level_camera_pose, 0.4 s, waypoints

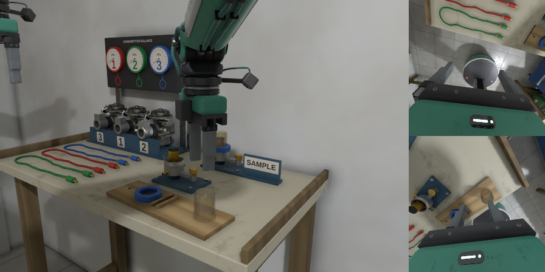R -5 183 566, 0 100 0, 40 0 -91, 52. L -455 43 722, 0 100 -1, 85 -1 -53, 110. Camera 296, 0 24 97, 100 0 0
R499546392500600500540500409052 L386511431500600499585499447110

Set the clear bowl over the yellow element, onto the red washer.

R500549383500600499570500429052
